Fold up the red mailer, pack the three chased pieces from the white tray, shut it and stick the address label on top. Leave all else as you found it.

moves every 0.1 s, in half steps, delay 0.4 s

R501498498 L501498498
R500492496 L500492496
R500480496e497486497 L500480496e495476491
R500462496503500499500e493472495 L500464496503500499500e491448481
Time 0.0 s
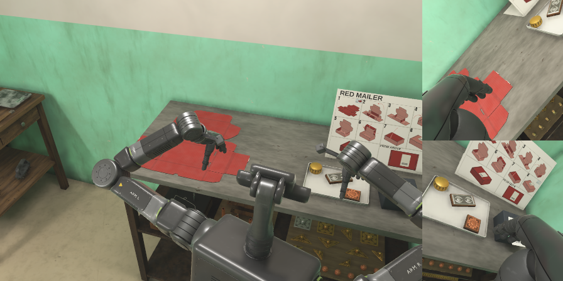C537 R612722484500600500557500582096t515488623i521606624m504606625r487607622l472604602e649696406 L502722520500600500443500418096t515512623i521394624m504394625r487393622l472396602e420710484

R499450493e490458492 L499450493e487426473
R499444493e488454493 L499442493e490414472
R502448496e490454494 L501448498e493418475
R502458501e492458494 L502456501e494432482
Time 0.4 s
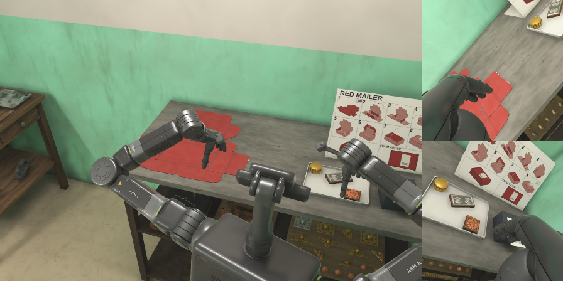C537 R612720484500600500557500582096t515488623i521606624m504606625r487607622l472604602e648695406 L502719520500600500443500418096t515512623i521394624m504394625r487393622l472396602e420707483

R502460501e492458494 L503458499e495438485
R502456501e492456494 L503456499e497436486
R501460498e493458495 L503458499e498438488
R502458496e493458495 L503456499500500500500e498438488
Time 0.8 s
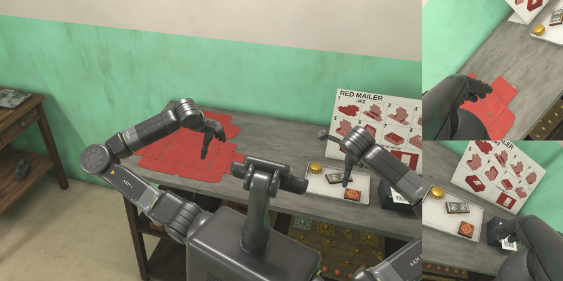C537 R612709483501600501557499582096t515488623i521606624m504606625r487607622l472604602e646685404 L502709519500600501443501418096t515512623i521394624m504394625r487393622l472396602e417689477

R503460499e493458495 L503458499e500440489
R504464500499500502500e494462498 L503460499e499446491
R503472499e497466497 L502470501e498454495
R502484501e498476499 L502482501500500500500e498468499
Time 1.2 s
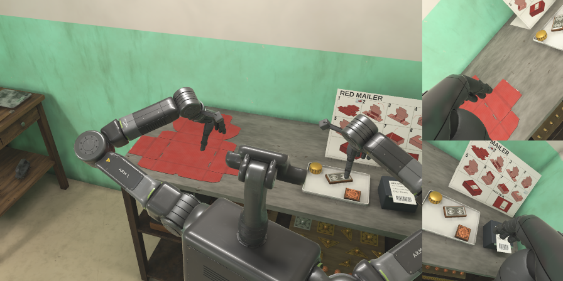C537 R612699484501600501557499582096t515488623i521606624m504606625r487607622l472604602e644676403 L502699519500600501443501418096t515512623i521394624m504394625r487393622l472396602e417675474

L503496499e500488500
Le502500501
hold
hold
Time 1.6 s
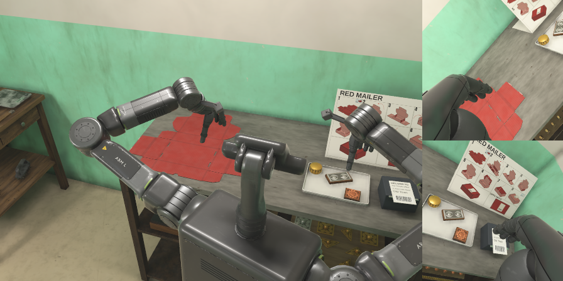C537 R612692484500600500557500582096t515488623i521606624m504606625r487607622l472604602e643667402 L502692520500600500443500418096t515512623i521394624m504394625r487393622l472396602e416663472

hold
B500502501
B499507503
B499514506
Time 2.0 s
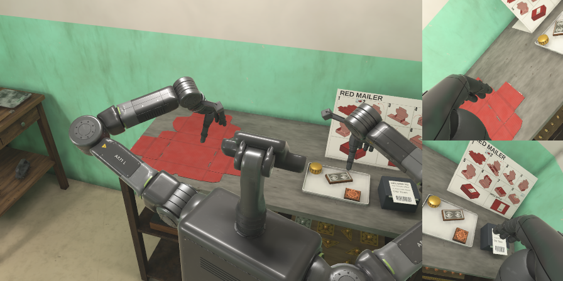C537 R612692484500600500557500582096t515488623i521606624m504606625r487607622l472604602e643667402 L502692520500600500443500418096t515512623i521394624m504394625r487393622l472396602e416661472

B498522509
B497530512
B497537514
B496543517
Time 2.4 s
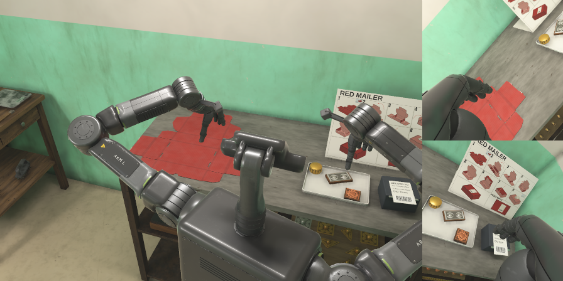C537 R611692485499600500557500582096t515488623i521606624m504606625r487607622l472604602e642667403 L501692520500600500443500418096t515512623i521394624m504394625r487393622l472396602e415661472

B495547519
B495551521
B495556522
B494559523
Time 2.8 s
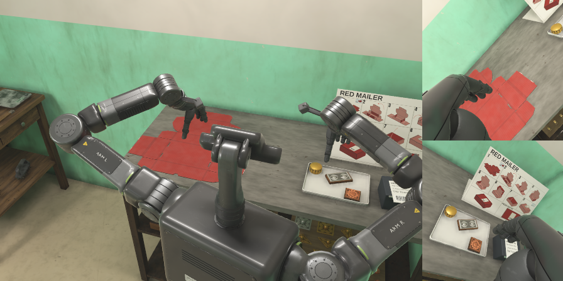C537 R594692496500600500554500584096t515488623i521606624m504606625r487607622l472604602e631667413 L483692526500600500446500416096t515512623i521394624m504394625r487393622l472396602e402661475

B494560524
B494561525
B494561525
B494560524
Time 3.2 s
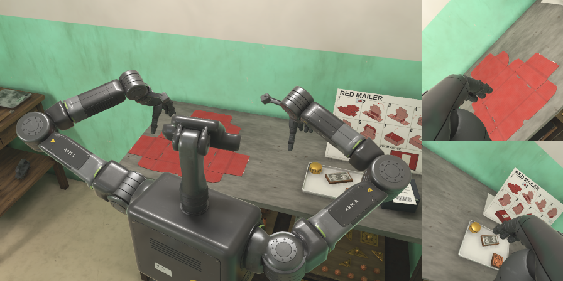C537 R567692511500600500548500588096t515488623i521606624m504606625r487607622l472604602e610667431 L454692534500600500452500412096t515512623i521394624m504394625r487393622l472396602e377661478

B494557523
R504498495500500500500 B494554521
B495550520
B496545518
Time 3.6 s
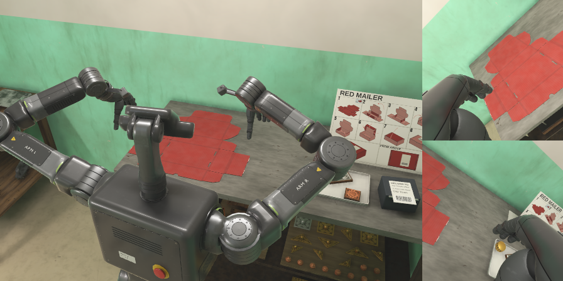C537 R534692527500600500541500591096t515488623i521606624m504606625r487607622l472604602e583667450 L420692542500600500459500409096t515512623i521394624m504394625r487393622l472396602e348661479

B496538516
B497533513
R505498498 B498526510
B498519507
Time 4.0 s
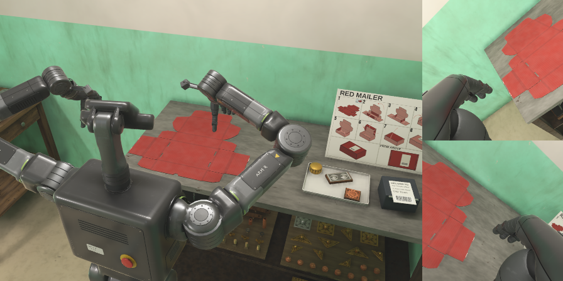C537 R505692538500600500535500593096t515488623i521606624m504606625r487607622l472604602e559667464 L390692545500600500465500407096t515512623i521394624m504394625r487393622l472396602e321661478

B499511505
hold
hold
B500500500
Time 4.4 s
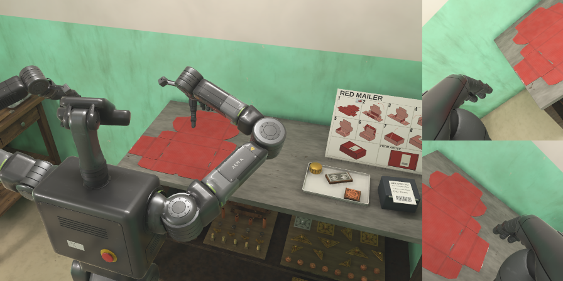C537 R488692544500600500532500595096t515488623i521606624m504606625r487607622l472604602e543667473 L373692547500600500468500405096t515512623i521394624m504394625r487393622l472396602e305661477

Lm500503500
Li498500500m500520498r500513502l500503502
Li496500500m500547483r501546492l502524507
Li495500500m502556459r502561468l506556494
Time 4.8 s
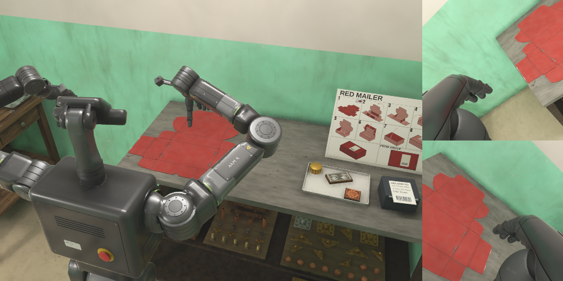C537 R487692545500600500531500595096t515488623i521606624m504606625r487607622l472604602e540667475 L371692547500600500468500405096t515512623i521394624m504394625r487393622l472396602e302661477

Lm502540454r502550450l507561465
Li498500500m502516467r501521456l504539454
Lr501505475l502510464
Lm500501496l500500488
